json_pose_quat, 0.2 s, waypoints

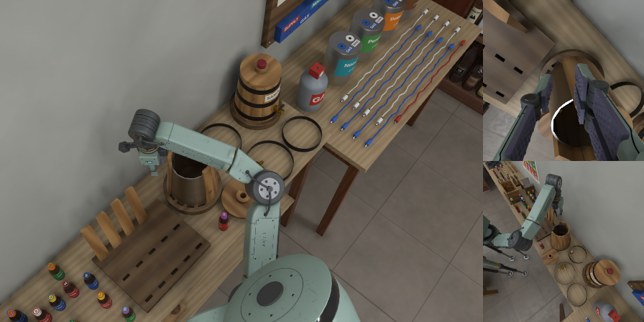R 716 138 219, 8 -3 -100, 95 -31 9, 27. Base. Camera -23 193 1496, 46 -21 -86, -33 -94 6
{"arm": {"position": [0.716, 0.138, 0.219], "rotation": [0.036, 0.810, 0.584, 0.025], "gripper": 0.027}, "base": [0.000, 0.000, 0.000]}

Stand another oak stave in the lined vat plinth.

{"arm": {"position": [0.712, 0.151, 0.216], "rotation": [0.036, 0.932, 0.360, 0.014]}}
